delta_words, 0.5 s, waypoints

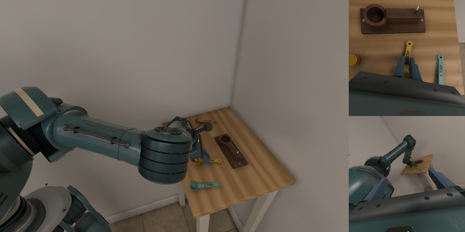R -347 266 -78, 63 12 77, 70 33 -63, 110. L 78 605 444, 50 86 -1, -1 0 -100, 13. Base. Camera 631, -5 64 76, 100 8 0

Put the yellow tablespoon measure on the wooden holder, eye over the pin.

R right 0 L right 25 up 68 away 15 tipnear 1 cw 15 tipright 2 close 6 B500500500
